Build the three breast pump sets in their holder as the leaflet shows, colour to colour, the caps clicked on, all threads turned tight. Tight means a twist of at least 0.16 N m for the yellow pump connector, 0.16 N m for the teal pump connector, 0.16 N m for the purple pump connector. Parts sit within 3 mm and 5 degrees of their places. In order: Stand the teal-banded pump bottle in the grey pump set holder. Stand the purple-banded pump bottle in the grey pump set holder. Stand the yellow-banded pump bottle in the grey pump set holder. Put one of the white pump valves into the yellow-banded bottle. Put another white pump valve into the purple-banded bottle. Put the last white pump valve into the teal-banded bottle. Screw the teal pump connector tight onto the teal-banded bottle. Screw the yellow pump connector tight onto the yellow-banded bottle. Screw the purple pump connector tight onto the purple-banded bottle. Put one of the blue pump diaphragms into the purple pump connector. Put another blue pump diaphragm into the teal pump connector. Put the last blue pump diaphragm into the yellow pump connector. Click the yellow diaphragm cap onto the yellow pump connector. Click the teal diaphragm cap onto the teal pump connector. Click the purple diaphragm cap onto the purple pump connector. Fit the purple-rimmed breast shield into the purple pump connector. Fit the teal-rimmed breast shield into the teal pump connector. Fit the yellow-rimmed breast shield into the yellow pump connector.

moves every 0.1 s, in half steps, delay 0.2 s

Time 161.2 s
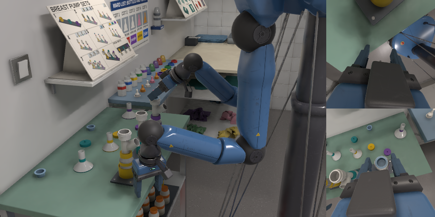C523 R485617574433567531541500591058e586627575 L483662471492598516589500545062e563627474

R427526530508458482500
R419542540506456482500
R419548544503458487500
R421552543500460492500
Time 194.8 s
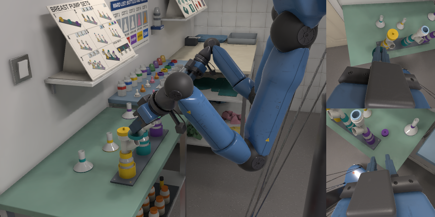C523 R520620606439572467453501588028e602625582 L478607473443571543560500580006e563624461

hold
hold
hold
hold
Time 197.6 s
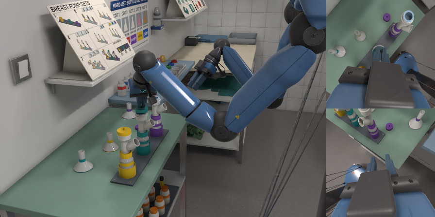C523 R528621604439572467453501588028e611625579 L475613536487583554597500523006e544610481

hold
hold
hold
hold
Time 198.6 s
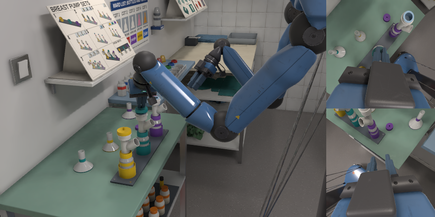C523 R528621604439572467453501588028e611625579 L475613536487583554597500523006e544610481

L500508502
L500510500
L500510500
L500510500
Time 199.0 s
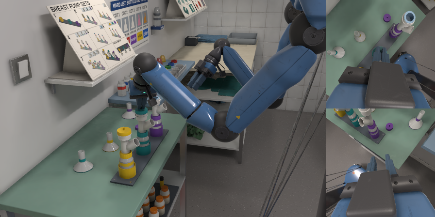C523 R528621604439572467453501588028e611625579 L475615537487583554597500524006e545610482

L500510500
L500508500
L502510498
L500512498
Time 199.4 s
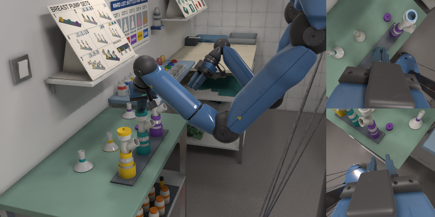C523 R528621604439572467453501588028e611625579 L475617537486583554597500524006e545611481

L500516500
L500518500
L500522500
L500524500
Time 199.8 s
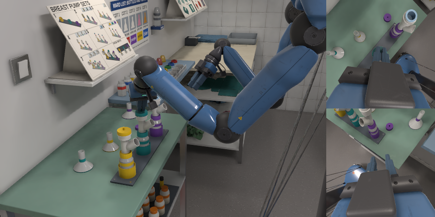C523 R528620604439572467453501588028e611625579 L475617537486583555597501524006e546611481

L500526500
L500528500
L500532500
L500534500
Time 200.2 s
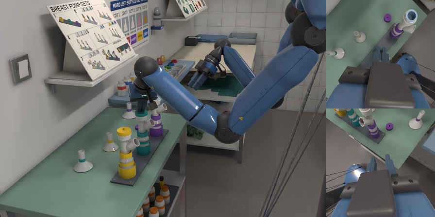C523 R528620603439572467453501588028e611625579 L475617537485582555597501524005e546612481

L496504501500500498500
L498504500497500497500
hold
hold
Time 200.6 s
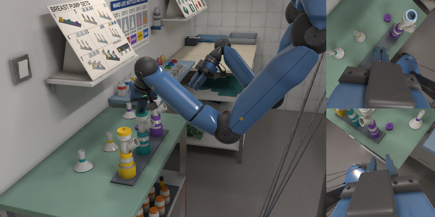C523 R528621603439572467453501588028e611625579 L475617537485582555597501524005e546612481

hold
hold
hold
L502504500499500496523
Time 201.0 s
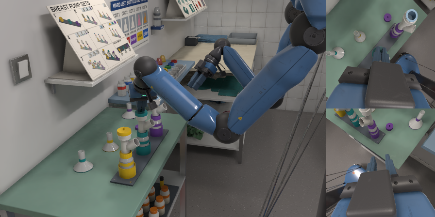C523 R528620603439572467453501588028e611625579 L475617537486583555597501524005e546612481

hold
L502504500498500498500
hold
hold
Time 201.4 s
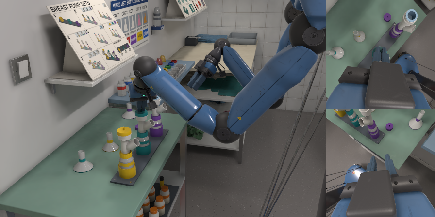C523 R528621604439572467453501588028e611625579 L475617537487583554597500524006e546611481

hold
hold
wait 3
R479508498502500498500 L501482496
R456518497 L503464487502500500500
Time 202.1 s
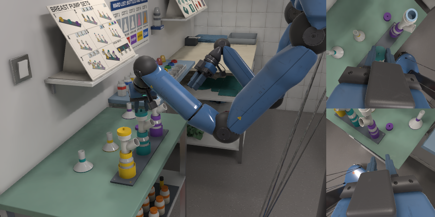C523 R528621604439572467453501588028e611625579 L475617537487583554597500524028e546611481

R436526495503500495500 L512464459504494501500
R421532492505500493500 L524478429509488502500
R412534490505500493500 L533494413511488504500
R412534488507500492500 L536506409509488504500
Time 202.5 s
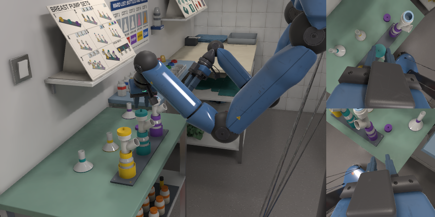C523 R519624603441574468453501588028e607624580 L476612533486582555597500526028e545611480

R411536486506500491500 L533512407509488504500
R413538484506500491500 L532514409509488504500
R412538482506502491500 L532514409509488502500
R414538480506502491500 L534512409509486502500
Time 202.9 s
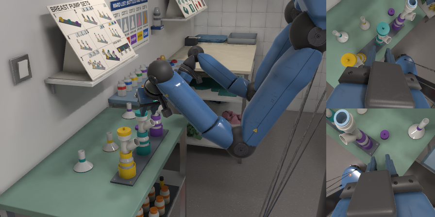C523 R499632601446579470452501588028e594620583 L483612513477577559594501535028e556619469

R416538473507500492500 L531518416509488504500
R421540468506500491500 L526524429507490503500
R433542463508500488500 L515526454504494501500
R447540462510500488500 L506528480
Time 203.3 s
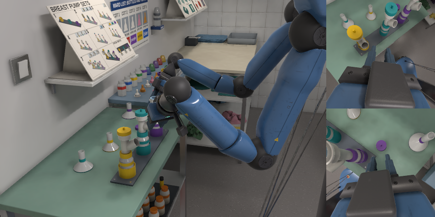C523 R480641596452584474453501588028e580613584 L490615493469572562590500544028e569624461

R467536472506502491500 L503520495
R485530487 L500506500
R495516497
hold
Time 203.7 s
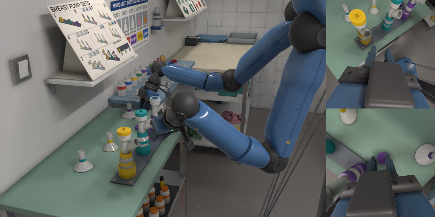C523 R468650589460589478453500588028e568605581 L492621486467571563588500547028e576625460

hold
hold
hold
R499516504
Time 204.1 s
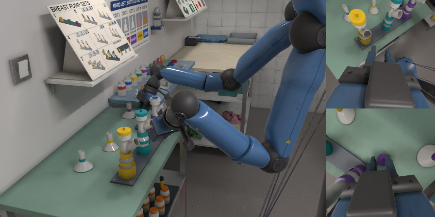C523 R467652589460589478453500588028e568605581 L492620487467571563588500547028e576625460

R496532509
R495534507
R497528503500500500472
R498516500
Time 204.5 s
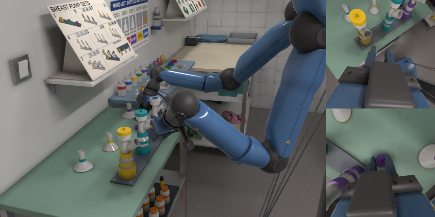C523 R467657590460589478453501588028e567605581 L492621486467571563588500547028e576625460

R500504498
hold
hold
R500500500
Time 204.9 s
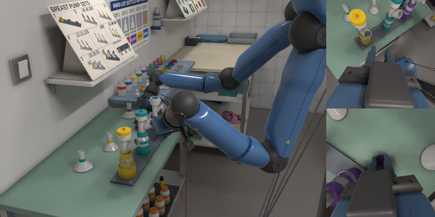C523 R466660590460589478453500588014e567604582 L492621487467571563588500547028e576625460

hold
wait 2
R500476502
R501448504
R494422511500508500500
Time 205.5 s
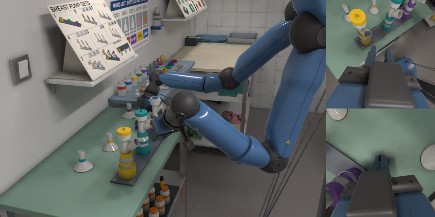C523 R466660590460589478453500588005e567604582 L492621487467571563588500547028e576625460

R494404518500518500500
R502398502500524500500
R512398481500526500500
R518400468500522500500
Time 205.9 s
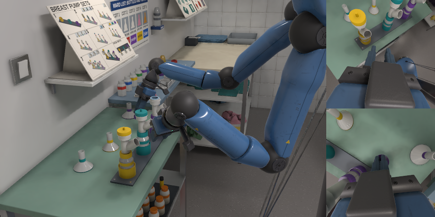C523 R465644592459589481459500591005e566603582 L492621487467571563588500547028e576625460

R522402460500516500500
R537414455500514498500
R555430449500514498500
R566454447500518500500
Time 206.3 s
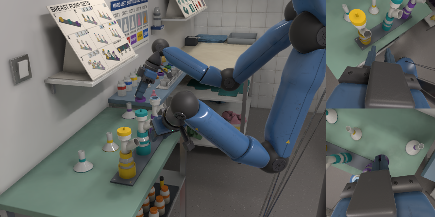C523 R469621586456589489475500597005e566604578 L492621486467571563588500547028e576625460

R567476449500518500500
R547502463500512498500
R523522483
R507520494
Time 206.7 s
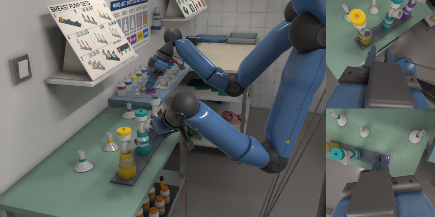C523 R482610575454589495488500599005e570608572 L492621487467571563588500547028e576625460

R500508498498500500500
hold
R502500500
hold
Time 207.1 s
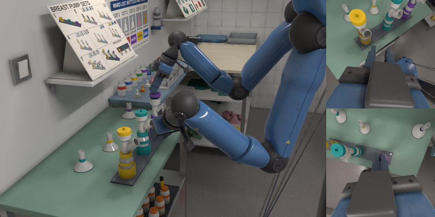C523 R485613573455589495490500600005e573611570 L492621487467571563588500547028e576625460

hold
hold
hold
R500504500
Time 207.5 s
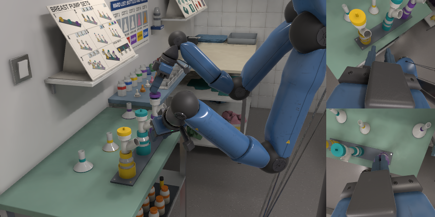C523 R485613573455589495490501600005e574611570 L492621486467571563588500547028e576625460

R502508502
R502510502
R500508500
R500508500
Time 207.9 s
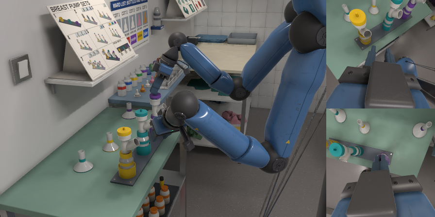C523 R485615573455589495490501600005e574611570 L492621486467571563588500547028e576625460

R500510500
R500510500
R500512500
R500512500
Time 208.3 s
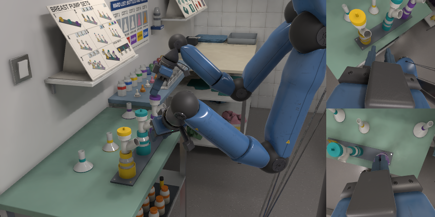C523 R485617573455589495490501599005e575612570 L492621486467571563588500547028e576625460

R500512500
R502516502
R502518502
R500520502
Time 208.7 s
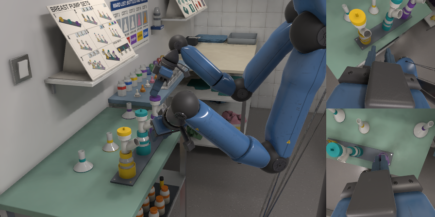C523 R485617573454589495490500600006e576612570 L492620486467571563588500547028e576625460

R500522502
R500526502501500496500
R502528502
R502532502
R502534502
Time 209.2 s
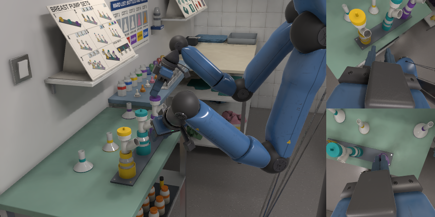C523 R485617573453588495490500599006e576613570 L492620486467571563588500547028e576625460

R497502503500500498500
R498504502499500496500
hold
hold
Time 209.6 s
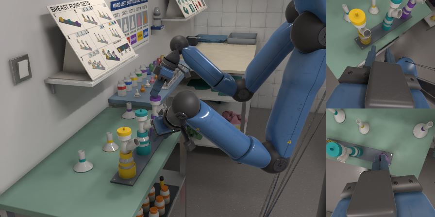C523 R485617573453588495490500599006e577613570 L492620486467571563588500547028e576625460

hold
hold
hold
R502504500499500496523
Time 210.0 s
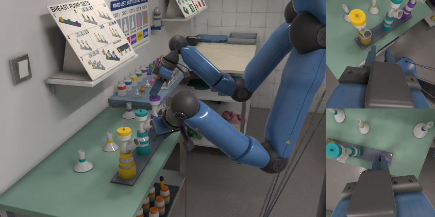C523 R485617573453588495490500599006e576613570 L492620486467571563588500547028e575625460

hold
hold
hold
hold
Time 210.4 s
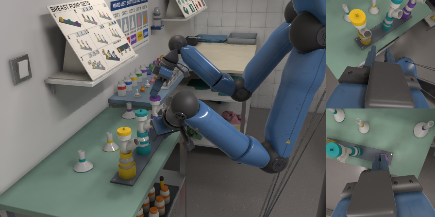C523 R485617573454589495490501599006e576612570 L492620486467571563588500547028e576625460

hold
hold
hold
R499480504 L495494524506500499540
R493464514500502500516 L490486551512502497540
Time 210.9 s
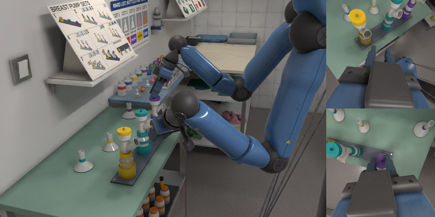C523 R485617573455589495490501599028e576612570 L492620486467571563588500547028e576625460

R474478542500508502500 L485478575518504496540
R460506570501516506500 L483470592525504495540
R452528582501518506500 L481466600531504493540
R452538582501518506500 L481466602535506492540
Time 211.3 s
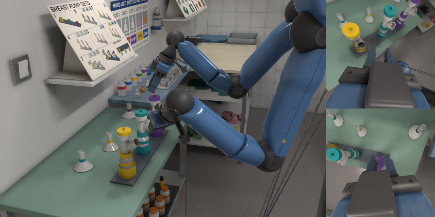C523 R481613579454589497494500600034e572610572 L490617499470564570589492545032e573625461

R452542582501518506500 L481464602535506492540
R452542582501518506500 L481464602535506492500
R454542581501518506500 L481466602533506493500
R454540581502518508500 L481470600531504493500
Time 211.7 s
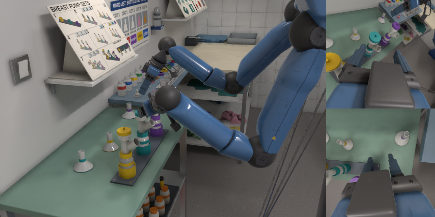C523 R471622598451587504508500600044e570607578 L486609522477546586590476537090e568623465

R452542584502518508500 L481472600529504494500
R452542582501518506500 L483476602529504494500
R458544572501516506500 L483478602529504494500
R464544561501514506500 L483482602529504494500
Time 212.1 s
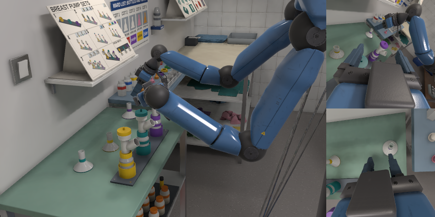C523 R461632616448585512522500598044e566602584 L482603545483527595589463526094e563621470

R473538538 L484484596525502495500
R485528516 L487488585522502495500
R495516503 L491492563
L494498538
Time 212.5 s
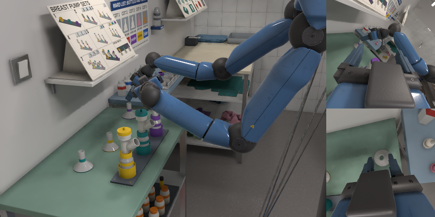C523 R454641627447583516529500596044e560595590 L479599567487508599587454515094e557618478

L497498517
hold
hold
hold
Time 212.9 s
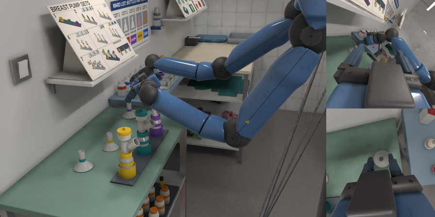C523 R453642627447583516529500596044e560594590 L478599575487505599587453514094e555616482

hold
R496512501 L500500500
R494524501
R492530502 L500500500502500500500
R492532500500500500460
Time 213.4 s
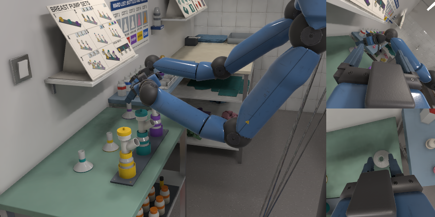C523 R453644628447583516529500596044e559594590 L478599575487505599587453514094e555616482

R494528499500500500460
R496518501502500502460
R498510500
R500504500500502500461
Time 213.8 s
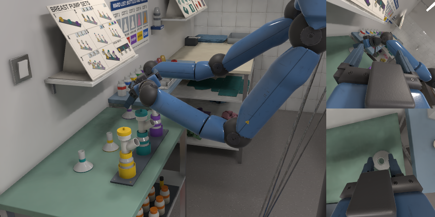C523 R451651628447583516529500596044e557591591 L478599575487504599587453513094e555616482

hold
hold
hold
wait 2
R502476500
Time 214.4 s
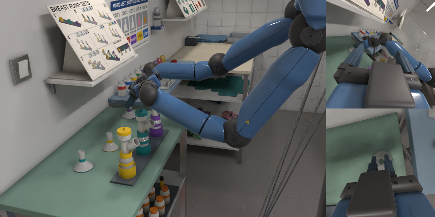C523 R451652628447583517530500595023e557591591 L478599575487504599587453513094e555616482

R507450496498500498500
R530434485483498497500
R553428472467498497500
R560426463454498496500
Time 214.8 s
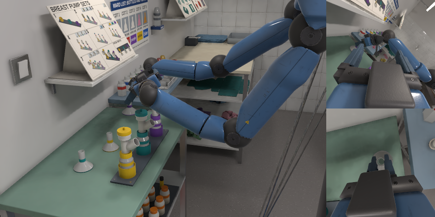C523 R452645627447584515530502595023e558592590 L478599575487504599587453513094e555616482

R557426459445498493500
R554418456441498492500
R552414454441498492500
R541422452439496493500
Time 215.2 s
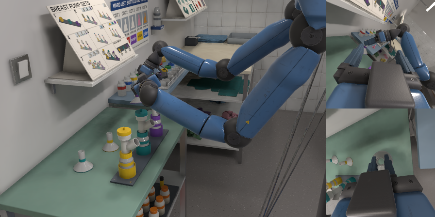C523 R465628619450585484530534589023e564598594 L478599575487504599587453513094e555616482

R529436455437496493500
R518454461437498491500
R509470467437498491500
R503476469437498493500
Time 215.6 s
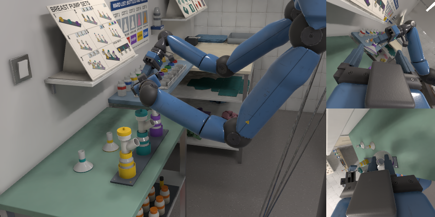C523 R473612609454571447530569566023e565595600 L478599575487504599587453513094e555616482

R501474465439498493500
R501466455441498494500
R503460446446500495500
R504466452458500495500
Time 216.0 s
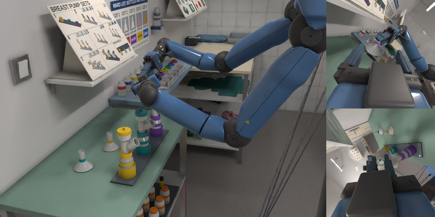C523 R473606601458541419534590528023e565592605 L478599575487504599587453513094e555616482

R501474465473498498500
R500488482485498499500
hold
hold
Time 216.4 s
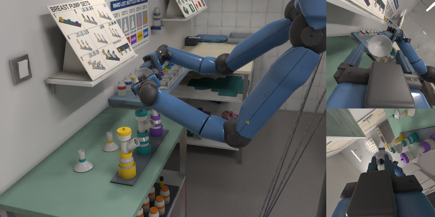C523 R474600592460518410536593502023e565594603 L478599575487504599587453513094e555616482

hold
hold
hold
L497500517498500500500
L493502536496498499500
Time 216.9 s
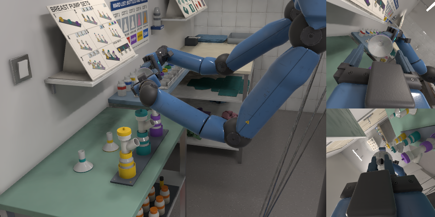C523 R474600592460517410536593501023e565594603 L478599575487504599587453513094e555616482

L492504547496498499500
L492504551
L492502551
L494504548
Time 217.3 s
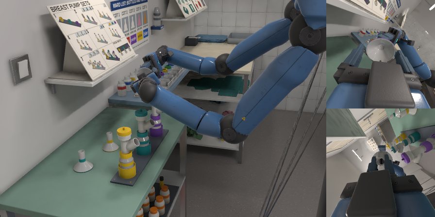C523 R474600592460517410536593501023e565594603 L476600583486506599587453515094e553614485

L496502540
L496500528500500500480
L499500515
L499500504
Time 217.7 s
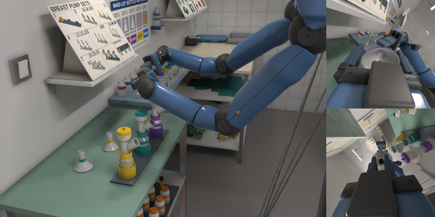C523 R474600592460517410536593501023e565594603 L475600593486506599587453515094e549610491

hold
L500498498
hold
R502498500
hold
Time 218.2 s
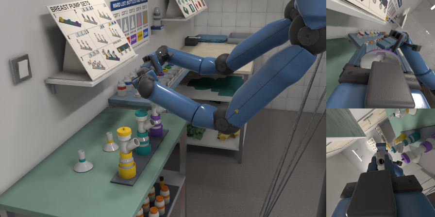C523 R474600592460517410537593501023e565594603 L475600594487506599587453515080e549610492

hold
R502498500500500500513
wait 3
R500500500
hold
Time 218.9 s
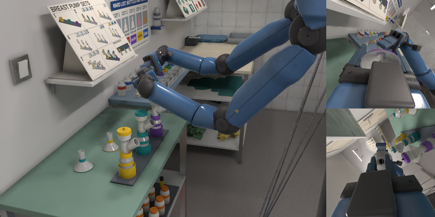C523 R474600592460517410537593501034e565594602 L475600594486506599587453515080e549610492

hold
hold
R498500521 L506498478
R499502541503500503500 L511498455498498500500
R516504544519500512500 L520504449490488500500
